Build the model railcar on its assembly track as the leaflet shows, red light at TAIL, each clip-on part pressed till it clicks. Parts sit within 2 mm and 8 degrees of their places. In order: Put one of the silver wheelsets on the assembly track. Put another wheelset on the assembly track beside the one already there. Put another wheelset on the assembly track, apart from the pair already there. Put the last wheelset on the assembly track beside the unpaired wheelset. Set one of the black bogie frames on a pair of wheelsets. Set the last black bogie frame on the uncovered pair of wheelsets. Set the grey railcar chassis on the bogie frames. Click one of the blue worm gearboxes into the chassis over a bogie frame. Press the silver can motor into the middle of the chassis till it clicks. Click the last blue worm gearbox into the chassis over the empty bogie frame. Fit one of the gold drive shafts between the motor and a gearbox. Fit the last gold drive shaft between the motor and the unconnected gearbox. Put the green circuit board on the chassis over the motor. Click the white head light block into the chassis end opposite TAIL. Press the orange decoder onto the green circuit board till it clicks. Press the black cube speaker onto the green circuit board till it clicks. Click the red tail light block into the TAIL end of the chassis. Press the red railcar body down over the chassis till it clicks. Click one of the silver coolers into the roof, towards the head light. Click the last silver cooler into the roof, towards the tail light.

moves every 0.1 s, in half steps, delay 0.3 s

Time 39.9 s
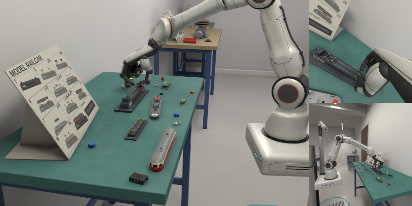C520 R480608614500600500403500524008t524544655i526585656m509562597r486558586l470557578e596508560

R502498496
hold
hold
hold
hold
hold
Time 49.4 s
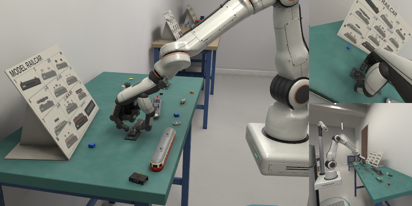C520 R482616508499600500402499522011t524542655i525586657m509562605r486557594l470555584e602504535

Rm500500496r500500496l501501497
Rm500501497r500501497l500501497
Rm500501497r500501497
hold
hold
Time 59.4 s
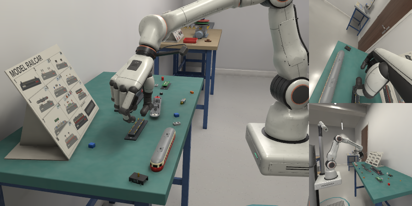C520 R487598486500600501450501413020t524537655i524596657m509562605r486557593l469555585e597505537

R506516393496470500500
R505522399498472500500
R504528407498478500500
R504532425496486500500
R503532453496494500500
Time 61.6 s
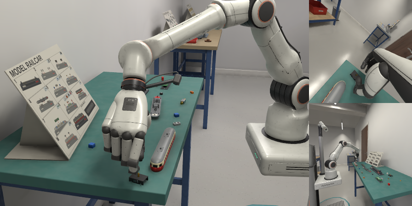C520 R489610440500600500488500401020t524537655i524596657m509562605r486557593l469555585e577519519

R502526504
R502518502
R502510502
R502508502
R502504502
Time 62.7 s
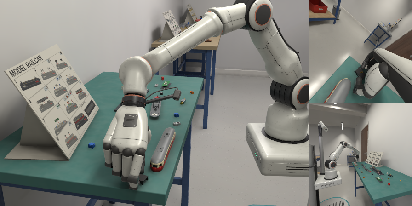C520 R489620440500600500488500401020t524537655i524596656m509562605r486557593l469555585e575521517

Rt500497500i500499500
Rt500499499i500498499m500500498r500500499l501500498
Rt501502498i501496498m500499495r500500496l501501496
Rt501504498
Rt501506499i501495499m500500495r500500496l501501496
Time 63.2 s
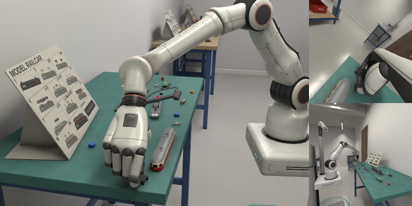C520 R489620440500600500488500401014t524541655i524591656m509562605r486557593l469555584e575521517

R502492502t500505499m500500495r500500496l501501497
R502482504i500495499r500500496l501501497
R500468514500504500500t500505498m500500496r500501496l500501497
R497458530500510500500t501505498i501494498m500500496r499501496l500501497
R495456559500520500500m500500496r499501496l500501497
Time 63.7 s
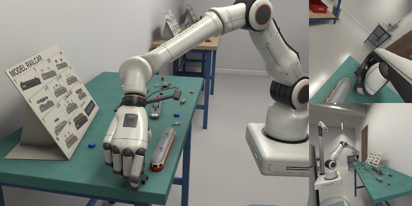C520 R489620440500600500488500401011t524543654i525589656m509561597r486557587l470557579e575521517

R492458585500528500500m500500496r499501496l500501497
R491464598500534500500
R491472602500536500500t501506498m500502498r500502498l500501498
R490478606502536500500
R490482606502536500500
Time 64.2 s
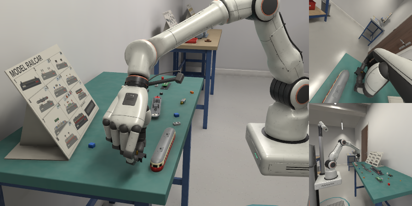C520 R488610454500600499471499404010t524543654i525588656m509561591r486558581l469559574e582514524

R490484604502536500500m500501499r499502499
R490486606502536500500
R490488610502536500500
R490490608504536500500
R490492606504536500500
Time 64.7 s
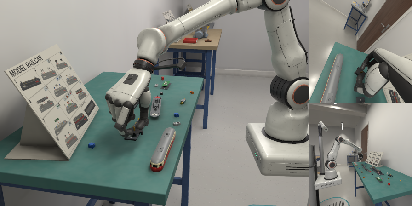C520 R484605482500600499440499420012t524543654i525588656m509564590r486560580l469560572e594507535

R488492608502536500500
R488492610502536502500
R490494608504536502500
R490496608504538500500
R488498608502538500500
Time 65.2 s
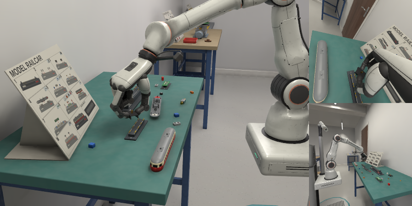C520 R481603514500600498415499447012t524543654i525588656m509564589r485561580l469560572e603504541

R488498608502536500500
R490498606504536500500
R488500606504536500500
R488500606504536500500
R488502608504536502500
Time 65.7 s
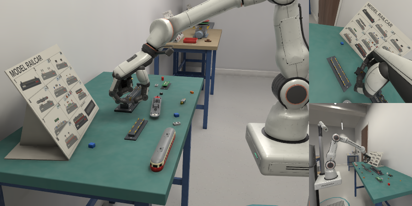C520 R477602543500600498402500480012t524543654i525588656m509564589r485561580l469560572e605503545

R490504604504534502500
R489508600502532500500
R490510590502528500500
R494514567504516500500
R497514545
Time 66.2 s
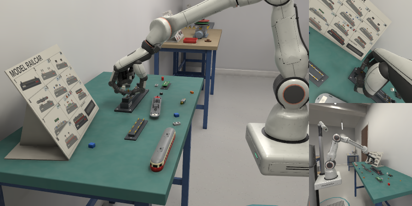C520 R474604571500600498401500513012t524543654i525588656m509564589r485561580l469560572e601504549

R499510522
hold
R500498500502500502500
R502496500
hold
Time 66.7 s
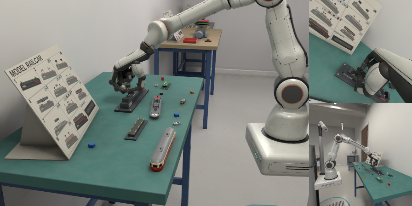C520 R473607582501600499402501520012t524543654i525588656m509564589r485561580l469560572e598506551

R502498500
hold
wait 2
R504512500500486500500
R504524500500474500500
R502524502500480500500
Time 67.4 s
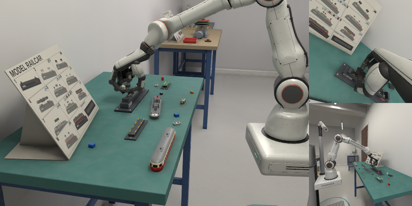C520 R472607582500600500402500520012t524543654i525588656m509564589r485561580l469560572e598505551

R502514502
R502508500
R502508500
hold
R504506500t501504500
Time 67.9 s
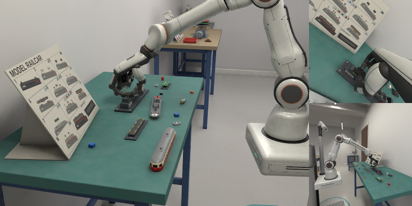C520 R473611582500600501400500507011t524544653i525589656m509564589r485561580l469560572e596506553

hold
hold
hold
Rt500503500i500496499
Rt500501500i500498500
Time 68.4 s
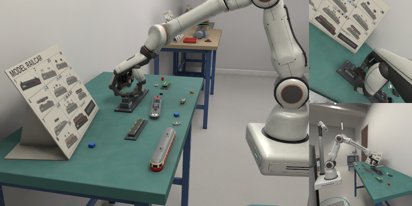C520 R472611582500600500400500507011t525544653i525589656m509564589r485561580l469560572e596506553

Rt500499500i500501500
hold
Rt500498500i500502499
Rt500497500i500502500
Rt500496501i500504500
Rt500496500
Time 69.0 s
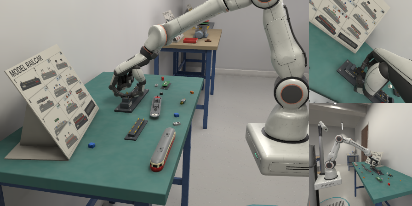C520 R473612582500600500400500507013t525542654i525590656m509564589r485561580l469560572e595507553

Rt500498500m500499505r500499502l501498503
Ri499501500m500499508r501495505l500498504
R502494502t499500501m500499508r501497509l500497508
R501476510m500500509r501499505l500499505
R499454522t499498500i500503500m500499508r500500504
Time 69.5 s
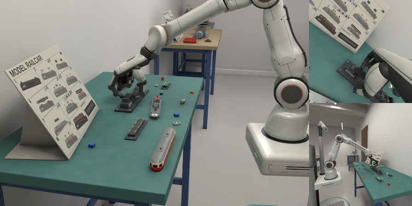C520 R473612582500600500400500507020t525538654i525595656m509564590r485561580l469559573e595507553

R498442551500498500500t500498500r499500503l501500502
R495444577i500502500m500499503r500498504l501500502
R493456599498498500500r500500503l501500502
R492470608500496500500m500500501r500500503l500500502
R492482610
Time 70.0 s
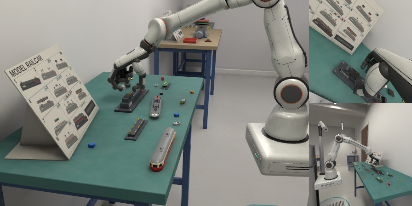C520 R472604587500600501400500506021t524536654i524597656m509562604r486557589l469557580e597506554

R493488612500498500500r500501502l500499502
R493496612500498500500
R493504612500498500500l501499501
R492514610
R492522604502498502500
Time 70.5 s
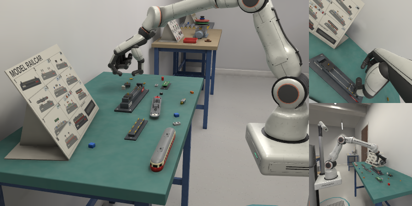C520 R469596618500600499400500503022t524536654i524598656m509562605r486557593l469556584e586514569

R493534597502498502500
R495542583500498502500
R498544551
R499538524502500502500
R499520506
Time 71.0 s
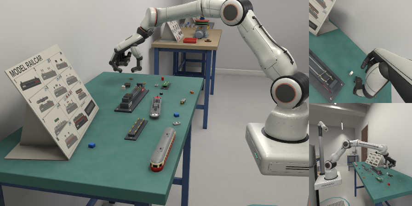C520 R467603647501600499400501500022t524536654i524598656m509562605r486557594l470555584e576530586

hold
R502496498
hold
hold
hold
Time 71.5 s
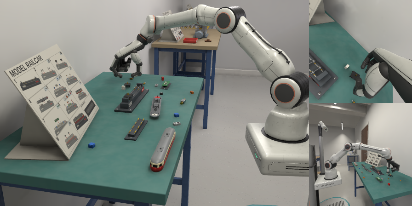C520 R466610652500600500400500500022t524536654i524598656m509562605r486557594l470555584e575533589

R502498496
R501498494
hold
R502496496
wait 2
R502506498500502500500
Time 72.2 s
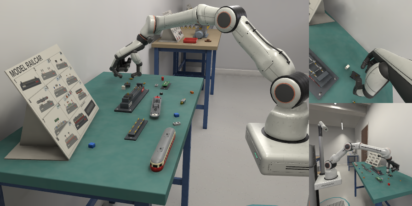C520 R466610652500600500400500500022t524536654i524598656m509562605r486557594l470555584e575532588

R502514498500504500500
R502526498
R502530500
R502530500
R502524500
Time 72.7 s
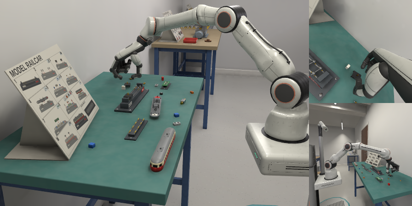C520 R466612652500600500400500502022t524536654i524598656m509562605r486557594l470555584e575532588

R502518498
R502514498
R502508498
R502504498
hold
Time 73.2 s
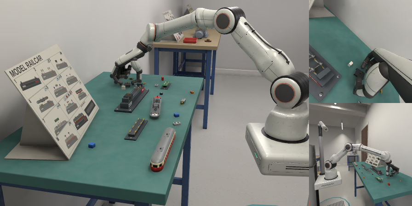C520 R466620652500600500400500502022t524536654i524598656m509562605r486557594l470555584e574533589

hold
Rt500503500i500498501
Rt500505500i500496501
hold
Rt500503500i500495500
Rt500502500i500495500
hold
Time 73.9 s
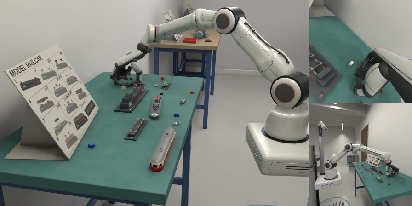C520 R466620652500600500400500502019t524538654i524596656m509562605r486557594l470555584e574533589

Rt500502500i500496500
Rt500503500i500496500
Ri500499500
Rt500500499
Rt500502498i500497498m500500497r500500497l500500497
Rt501504498i501495498m500499495r500500496l501501496
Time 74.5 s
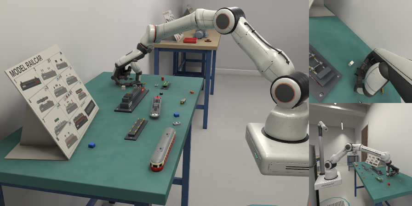C520 R466620652500600500400500502011t524542655i525589656m509562605r486557594l470555584e574533589

R502498498r500500496
R502490498t501505499i501495499m500500495r499500496l501501496
R502480498m500500495r499500496
R505464491500504500500i501495499r500500496l500501497
R510450479500508500500t501506498i501494498m500500496r500501496l500501497
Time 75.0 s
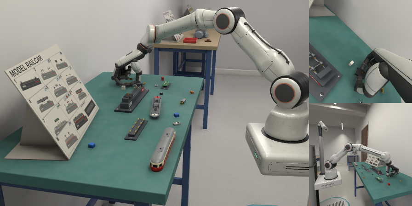C520 R466621652500600500400500502010t524543654i525588655m509561600r486557590l470556580e574533589

R521442451500512500500m500500496r500501496l500501497
R530444426502514500500
R538458407502516500500t500506498m500501496r500501496l500501497
R541470401500516500500
R539486403500516498500
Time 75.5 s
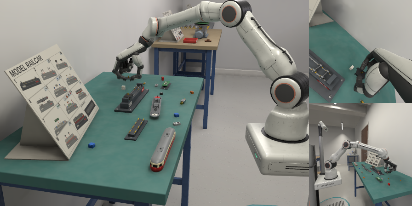C520 R470609643500600500401500510010t525543654i525588656m509561593r486558583l469558575e581522580

R534496412500514498500m500502498r499502499l500501499
R528506430498510498500
R521510455
R512508479r500502499
R503502492500500498500
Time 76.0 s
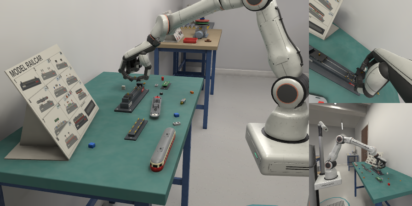C520 R479605620499600501403499524011t524543654i525588656m509563589r486559580l469559573e593510564

hold
hold
hold
hold
R502498502
